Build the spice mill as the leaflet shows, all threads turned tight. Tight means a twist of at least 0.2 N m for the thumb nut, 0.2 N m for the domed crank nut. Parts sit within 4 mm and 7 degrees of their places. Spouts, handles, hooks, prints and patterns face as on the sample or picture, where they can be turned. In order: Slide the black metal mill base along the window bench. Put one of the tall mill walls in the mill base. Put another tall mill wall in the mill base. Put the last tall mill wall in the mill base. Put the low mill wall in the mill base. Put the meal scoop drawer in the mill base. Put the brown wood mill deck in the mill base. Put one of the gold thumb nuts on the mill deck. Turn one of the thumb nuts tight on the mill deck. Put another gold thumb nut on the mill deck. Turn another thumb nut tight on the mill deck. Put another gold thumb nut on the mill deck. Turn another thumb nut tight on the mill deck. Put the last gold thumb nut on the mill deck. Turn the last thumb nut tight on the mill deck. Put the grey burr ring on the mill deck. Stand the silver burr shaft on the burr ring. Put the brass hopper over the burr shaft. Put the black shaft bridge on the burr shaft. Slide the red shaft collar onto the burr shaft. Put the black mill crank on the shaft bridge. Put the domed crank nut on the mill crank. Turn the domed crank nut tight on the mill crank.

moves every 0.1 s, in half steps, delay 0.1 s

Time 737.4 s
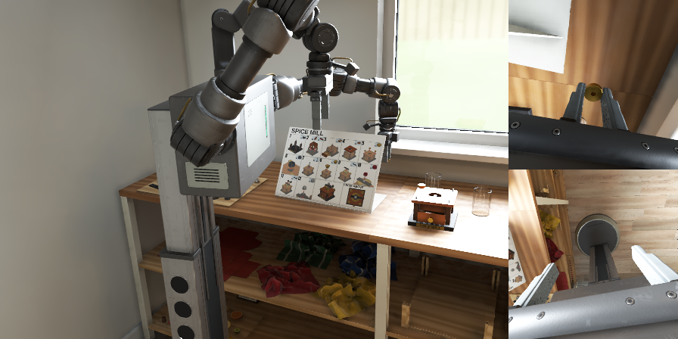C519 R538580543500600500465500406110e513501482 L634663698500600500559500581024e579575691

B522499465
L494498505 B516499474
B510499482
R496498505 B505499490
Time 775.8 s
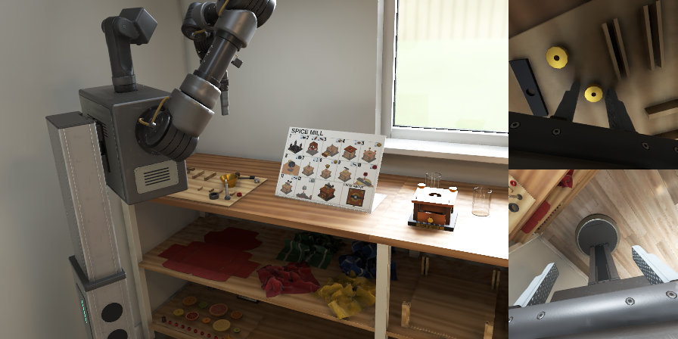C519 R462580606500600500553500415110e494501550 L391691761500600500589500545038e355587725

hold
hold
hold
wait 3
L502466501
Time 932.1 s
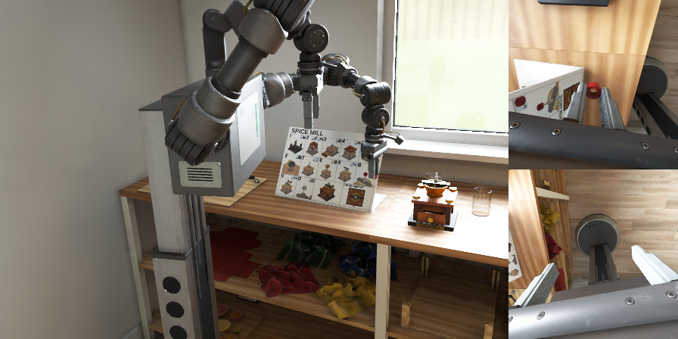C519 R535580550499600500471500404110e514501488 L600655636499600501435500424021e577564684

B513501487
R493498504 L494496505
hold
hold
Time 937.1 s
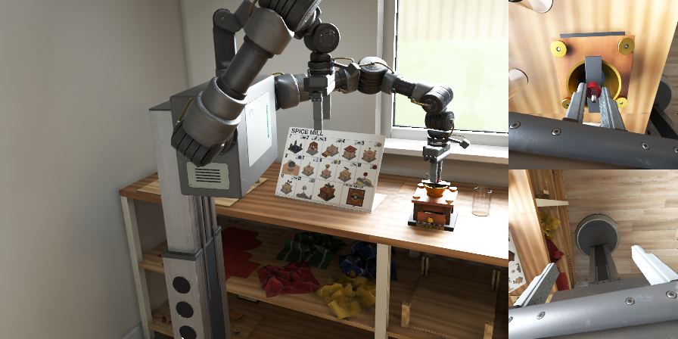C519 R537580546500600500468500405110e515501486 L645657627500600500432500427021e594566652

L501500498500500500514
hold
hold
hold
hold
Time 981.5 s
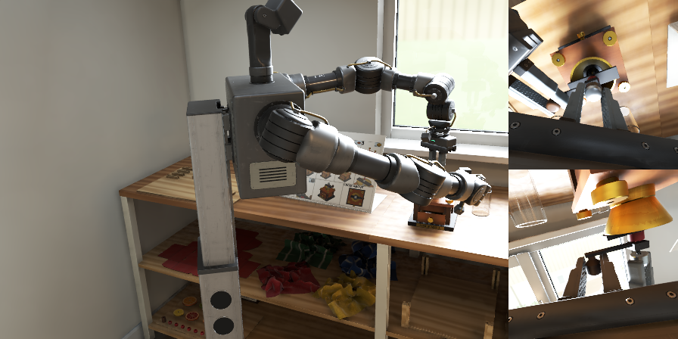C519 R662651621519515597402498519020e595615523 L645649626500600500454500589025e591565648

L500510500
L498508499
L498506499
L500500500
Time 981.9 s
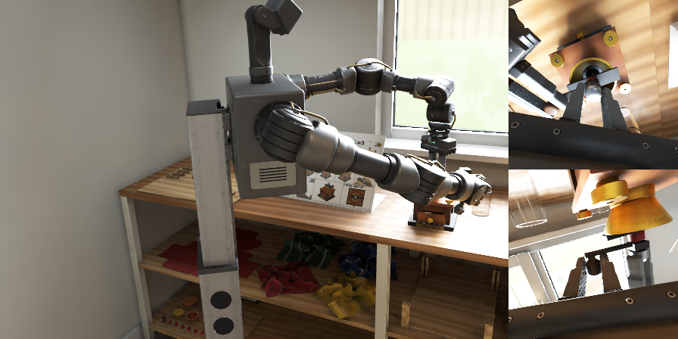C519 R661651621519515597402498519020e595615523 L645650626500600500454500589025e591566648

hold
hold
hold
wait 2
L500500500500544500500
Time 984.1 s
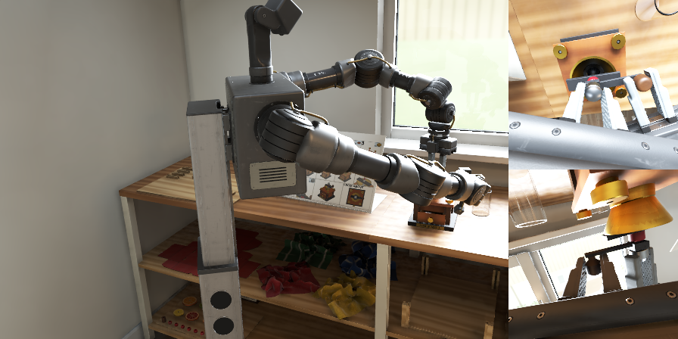C519 R661651621519515597402498519020e595615523 L645650626500600500547500412025e590559647

L500500500500622500500e500500500
L500500500500622500500e501500498
L500500500500622500500e500502500
L500500500500620500500e499500502
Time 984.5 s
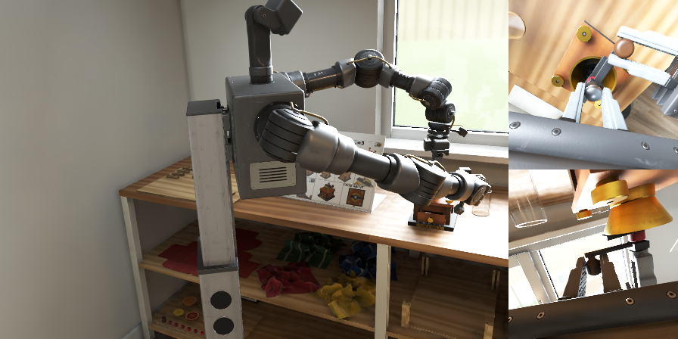C519 R662651621519515597402498519020e595615523 L645651626500600500467500406025e590559647

L500500500500620500500e499502502
L500500500500622500500e500500500
L500500500500622500500e500500500
L500500500500622500500e500498500
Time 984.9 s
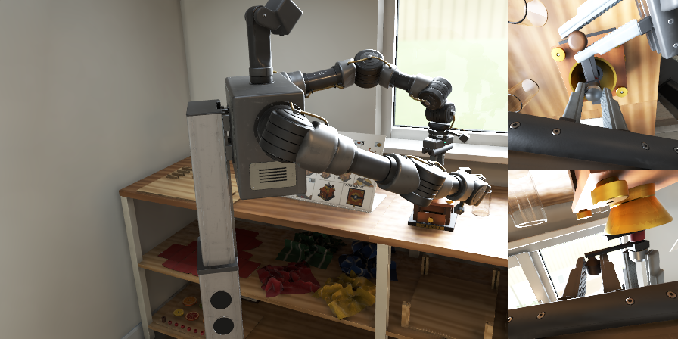C519 R662651621519515597402498519020e595615523 L645651626500600500409500459025e590559647

L500500500500622500500
L500500500500622500500
L500500500500616500500
L500500500500578500500
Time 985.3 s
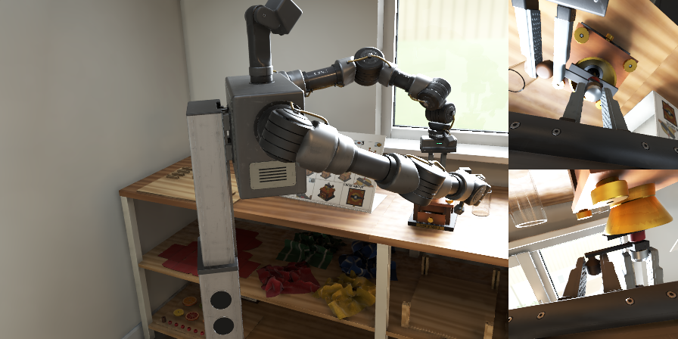C519 R662651621519515597402498519020e595615523 L646651626500600500410500544025e590556646

hold
hold
hold
L500500500500500500510
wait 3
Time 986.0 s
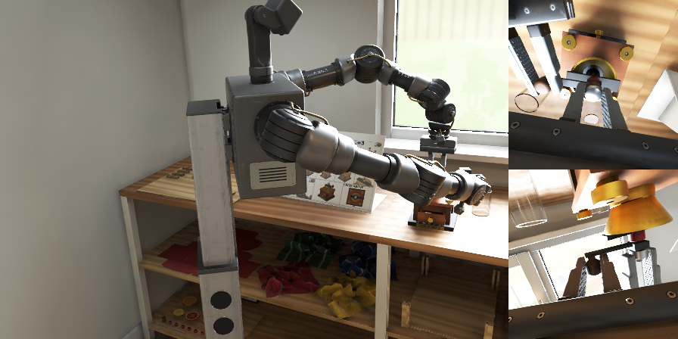C519 R662651621519515597402498519020e595615523 L646651626500600500414500551025e589555645

hold
hold
hold
L498500499
L498500499500492500500
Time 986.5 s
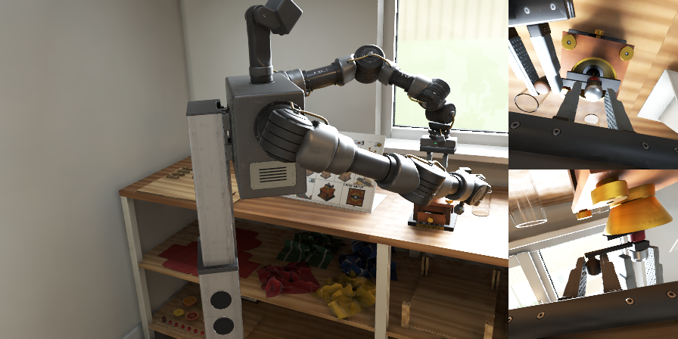C519 R662651621519515597402498519020e595615523 L646651626500600500414500551035e589555645

L500500500500456500500
L500500500500414500500
L500500500500388500500
L500498500500378500500
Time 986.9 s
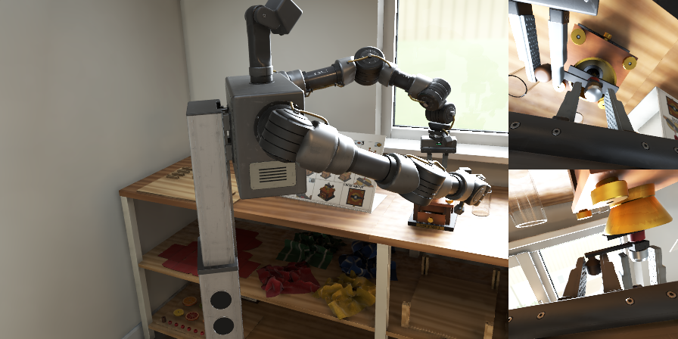C519 R662651621519515597402498519020e595615523 L646651626500600500400500506035e590558647

L498500499500378500500
L500500500500378500500
L500500500500380500500
L500498500500380500500
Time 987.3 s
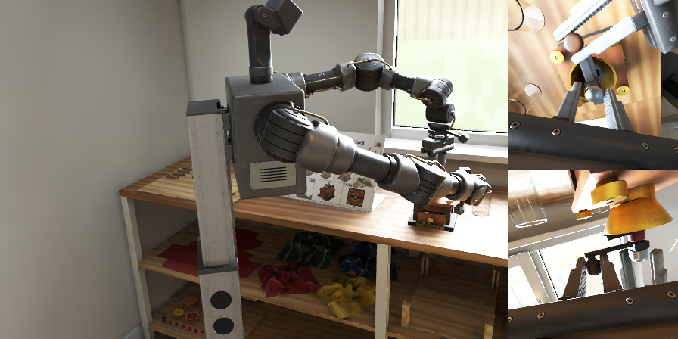C519 R662651621519515597402498519020e595615523 L646651626500600499427500431035e590564648

L498500499500378500500e501506498
L498500499500380500500e500500500
L499500498500382500500e500498500
L501498498500380500500e501500498
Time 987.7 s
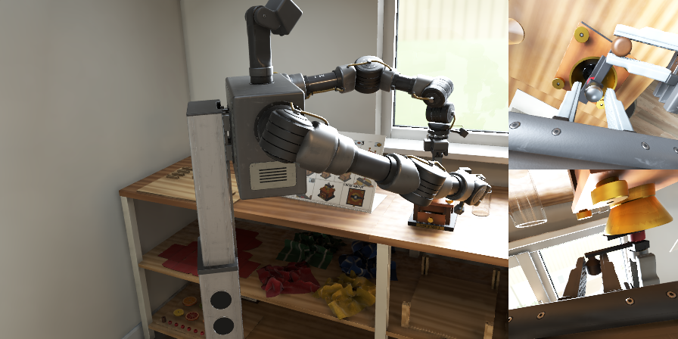C519 R662651621519515597402498519020e595615523 L646651626500600500500500400035e590565649

L500500500500378500500e501500498
L500500500500380500500e500500500
L498500499500382500500e500500500
L498500499499380502500e500502500
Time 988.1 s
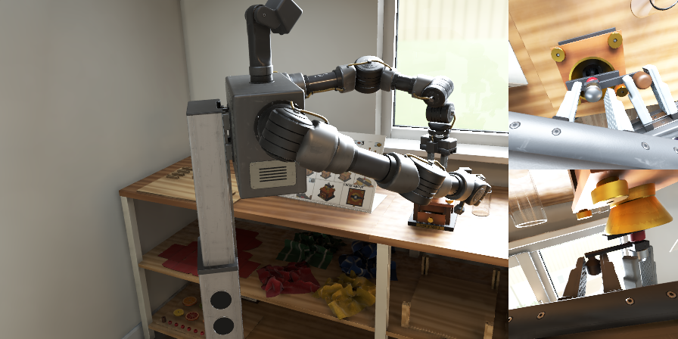C519 R661651621519515597402498519020e594615523 L646651626500600500573500432035e590565649

L500498500500380500500e500500500
L500498500500380500500e500500500
L500500500500380500500e500500500
L498500499499380502500e500500500
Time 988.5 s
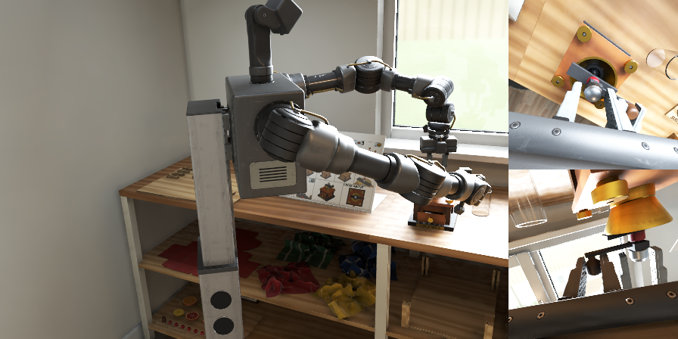C519 R662651621519515597402498519020e594615523 L646651626500600500600500507035e590565649

L500500500500380500500e500500500
L500498500500378500500e500498500
L500500500500378500500e500500500
L498500499500380500500e500502500
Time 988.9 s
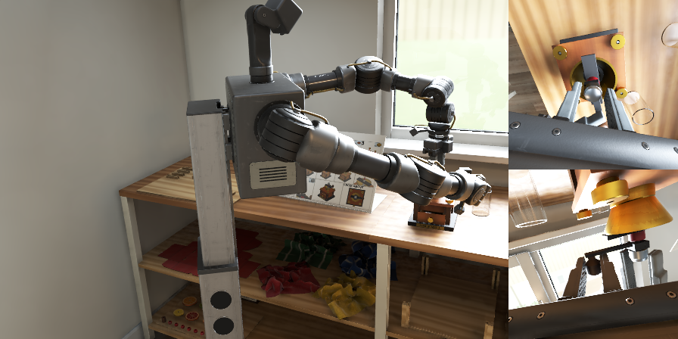C519 R662651621519515597402498519020e594615523 L646651626500600500564500577035e590565649

L498500499500380500500e500500500
L500500500500386500500e500500500
L500500500500424500500
L500500500500468500500
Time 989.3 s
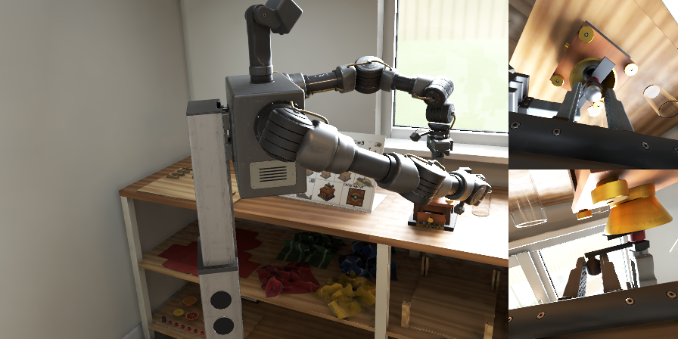C519 R661651621519515597402498519020e595615523 L645651626500600500497500600035e590565648

hold
hold
L498500499500500500465
hold
hold
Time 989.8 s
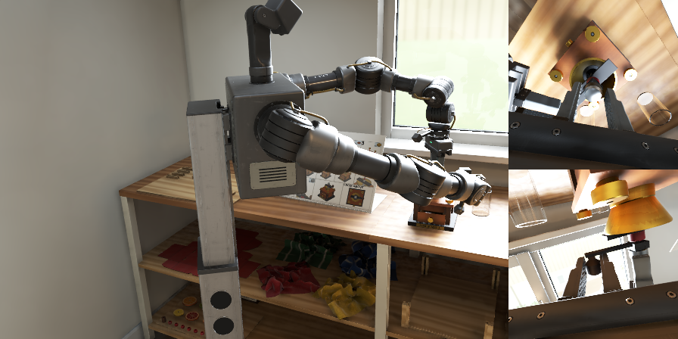C519 R662651621519515597402498519020e595615523 L645651626500600500494500600028e590565648

L500498500
hold
hold
L500498500500508500500
L500498500500546500500
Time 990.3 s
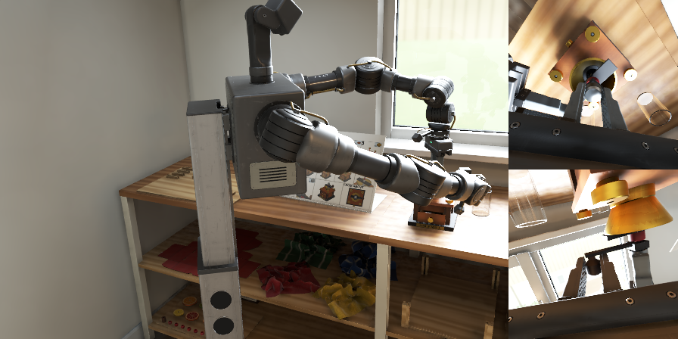C519 R662651621519515597402498519020e595615523 L646651626500600500496500600024e590565648

L500498500500588500500e497474495
L498498499500614500500
L498498499500620500500
L500498500500620500500
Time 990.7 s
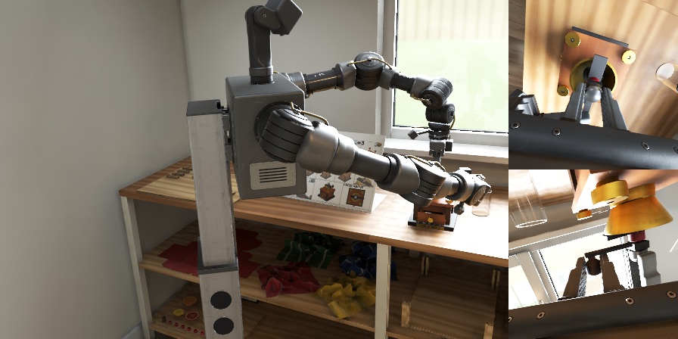C519 R662651621519515597402498519020e595615523 L646651626500600500559500580024e590560647

L500498500500620500500e501496498
L500498500500620500500e499502502
L500500500500622500500e499502502
L499500502500622500500e500500500
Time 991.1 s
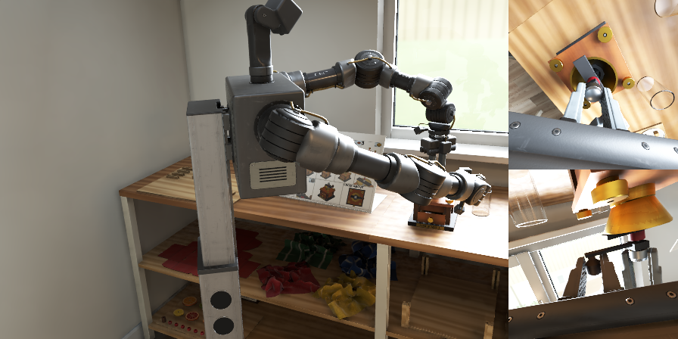C519 R662651621519515597402498519020e595615523 L646651626500600500599500512024e590560647

L500498500501622498500e499498502
L500498500501624498500e499498502
L498498499501622498500e499498502
L500498500500620500500e499500502
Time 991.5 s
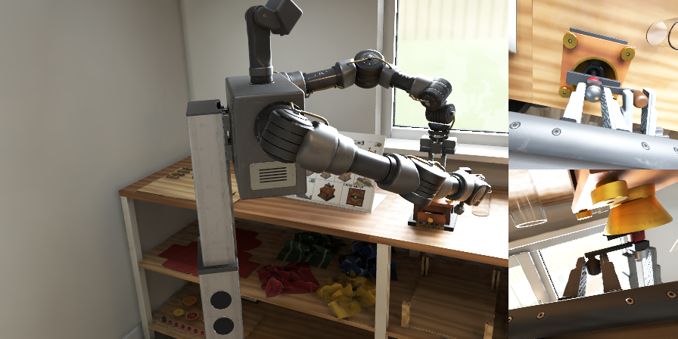C519 R661651621519515597402498519020e595615523 L646651626500600500576500435024e590560647

L500498500500622500500e499500502
L500498500500622500500e499500502
L498498499500622500500e499498502
L498498499500622500500e499498502
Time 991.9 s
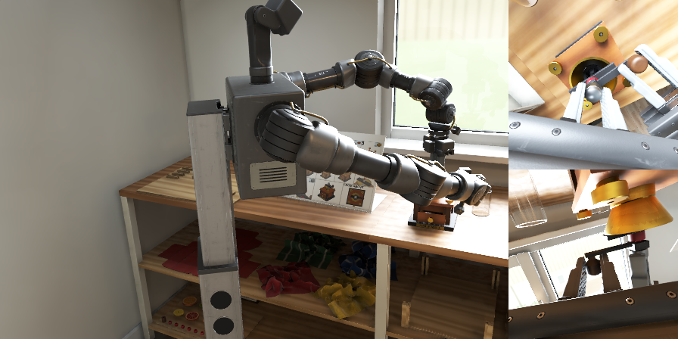C519 R662651621519515597402498519020e595615523 L646651626500600500504500400024e590560647

L498498499500620500500e499500502
L500498500500622500500e499500502
L500498500500622500500e499500502
L500498500500622500500e499498502
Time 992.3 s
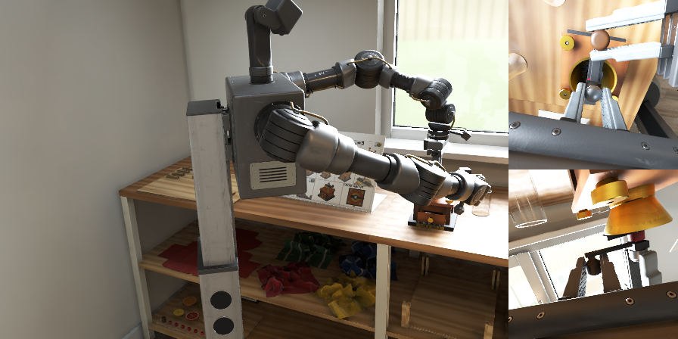C519 R662651621519515597402498519020e595615523 L646651626500600500430500428024e590560647

L498500499500622500500e499500502
L498498499500624500500e499498502
L500498500500622500500
L500498500500622500500
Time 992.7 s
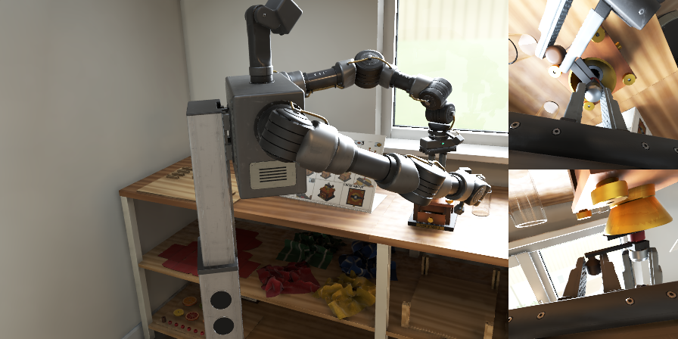C519 R662651621519515597402498519020e594615523 L646651626500600500400500502024e590559647

L500498500500616500500
L498498499500578500500
hold
L500498500501506498500
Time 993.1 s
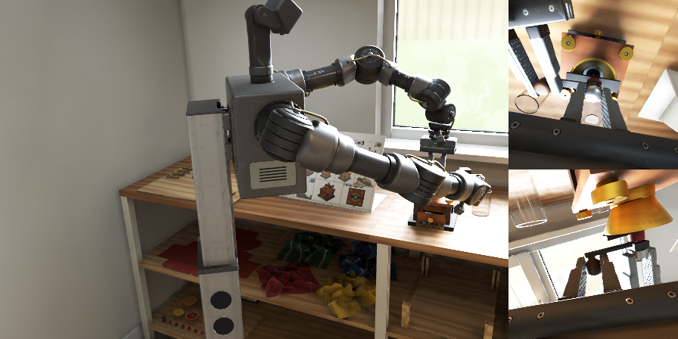C519 R661651621519515597402498519020e594615523 L645651626500600500416500554024e590556645

hold
hold
L500498500500500500500
hold
hold
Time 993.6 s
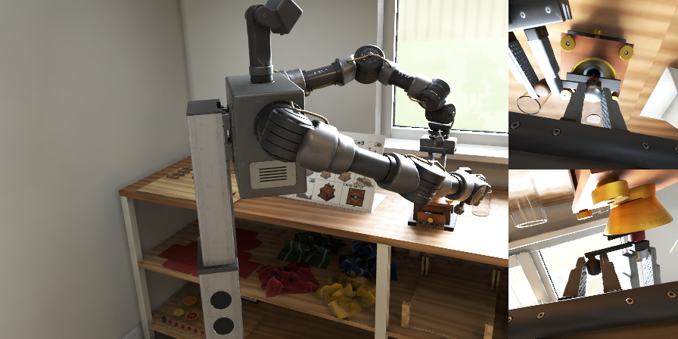C519 R662651621519515597402498519020e594615523 L646651626500600500416500554024e590556645

L498498499500500500511
hold
hold
hold
L500500500
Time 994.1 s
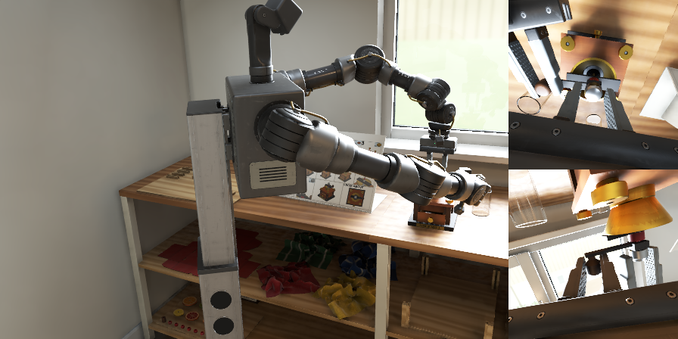C519 R661651621519515597402498519020e594615523 L645651626500600500416500554035e589556645

hold
L500500500500476500500
L498500499500432500500
L500500500500396500500
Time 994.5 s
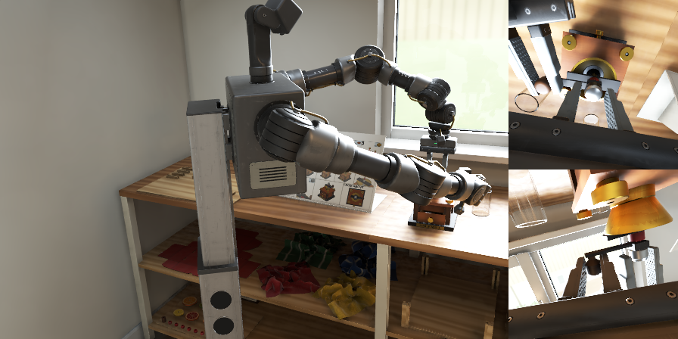C519 R662651621519515597402498519020e594615523 L646651626500600500407500538035e590557646

L500500500500380500500
L500500500500380500500
L498500499500380500500
L498500499500380500500
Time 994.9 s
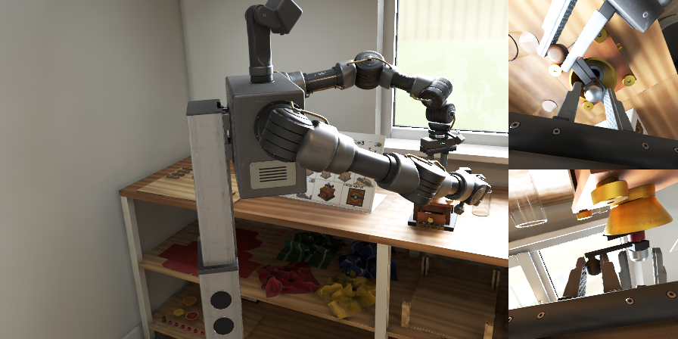C519 R662651621519515597402498519020e594615523 L646651626500600500408500460035e590562648

L499498502500378500500
L500500500500382500500e501512502
L500500500500380500500e501504498
L499500498500380500500e500500500
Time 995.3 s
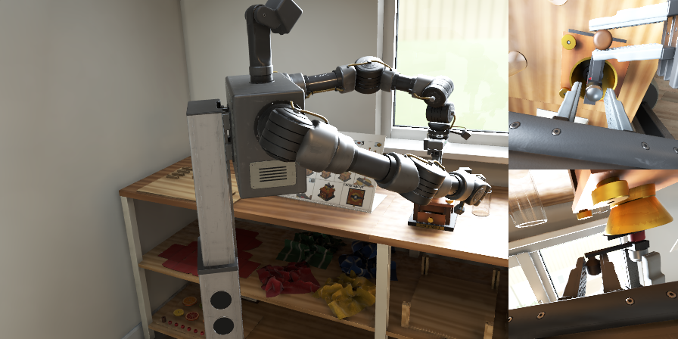C519 R662651621519515597402498519020e594614523 L646651626500600500467500406035e590565649

L498498499500380500500e500500500
L500498500500380500500e500498500
L500500500500380500500e500500500
L498500499500378500500e499496496
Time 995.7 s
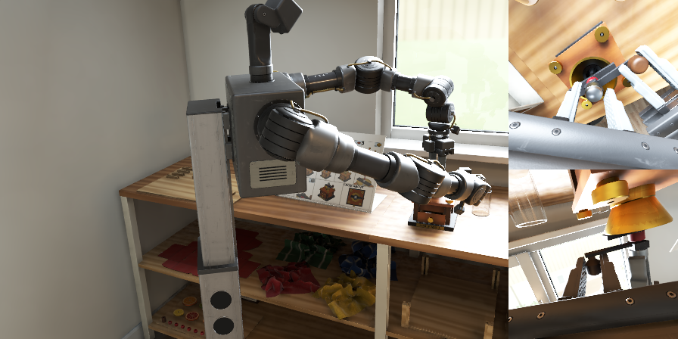C519 R661651621519515597402498519020e594614524 L646651626500600500545500411035e590565649

L498500499500378500500e499494496
L498500499500378500500
L501498498500380500500e501500496
L500500500500378500500e501500496
